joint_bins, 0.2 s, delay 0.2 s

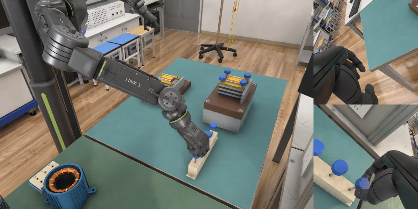R joints 90 75 -122 71 66 -32 57, 508 -611 88, 0 0 -100, 79 -61 0, 9, tips 13 24 104, 13 56 105, 5 37 57, -8 34 51, -17 33 46. L joints 105 82 -119 125 65 -44 31, 453 288 182, 0 0 -100, -93 38 0, 16, tips 14 -20 90, 14 -59 92, 5 -36 62, -8 -34 55, -18 -33 50. Torso joints 741. Base. Camera 354 -1074 617, 7 81 -58, 99 -11 -3

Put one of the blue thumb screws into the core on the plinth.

137 134 134 135 130 115 119 0 128 128 128 128 128 128 128 128 128 128 128 127 128 128 127 128 128 128 128 128 128 128 49 128 128 128 128 128 128 128 128 128 128 128 128 128 128 128 128 128 128 128
